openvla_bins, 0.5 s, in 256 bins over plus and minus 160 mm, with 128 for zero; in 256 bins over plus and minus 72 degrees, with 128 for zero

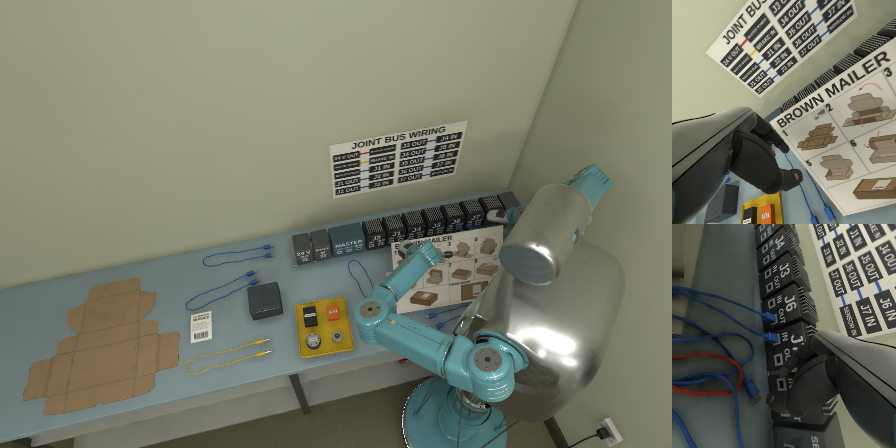R 669 7 1776, 23 38 90, -82 -42 39, 14, tips 14 26 124, 15 67 125, 6 43 74. L 248 134 1448, 6 63 78, 40 70 -59, 17, tips 15 -25 124, 15 -69 125, 7 -43 74. Base. Camera 1492, -5 -63 -78

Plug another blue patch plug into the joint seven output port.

127 127 132 129 139 141 38 128 128 128 128 128 128 128 128 128 128 128 128 128 128 128 43 128 128 128 128 128 128 128 128 128 128 128 128
